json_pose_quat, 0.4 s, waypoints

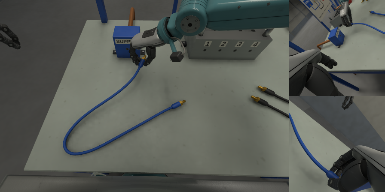R 518 18 71, 9 7 -99, 33 94 10, 12, tips 15 33 124, 23 60 125, 6 60 124. L 450 420 165, 0 0 -100, -65 76 0, 96, tips 15 12 123, 21 -104 125, 4 -107 125. Base. Head 1 59. Camera 167 1 420, 52 1 -86, 2 -100 0
{"right": {"position": [0.518, 0.018, 0.071], "rotation": [0.038, 0.171, 0.983, 0.044], "gripper": 0.012, "thumb": [0.015, 0.033, 0.124], "index": [0.023, 0.060, 0.125], "middle": [0.006, 0.060, 0.124]}, "left": {"position": [0.450, 0.420, 0.165], "rotation": [0.001, -0.344, 0.939, 0.001], "gripper": 0.096, "thumb": [0.015, 0.012, 0.123], "index": [0.021, -0.104, 0.125], "middle": [0.004, -0.107, 0.125]}, "base": [0.000, 0.000, 0.000], "head": [0.020, 1.030]}

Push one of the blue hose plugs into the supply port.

{"right": {"position": [0.529, 0.070, 0.069], "rotation": [0.028, 0.032, 0.997, 0.060], "gripper": 0.000, "thumb": [0.017, 0.057, 0.115], "index": [0.022, 0.049, 0.121], "middle": [0.006, 0.050, 0.119]}, "left": {"index": [0.021, -0.106, 0.124]}, "head": [0.019, 1.029]}
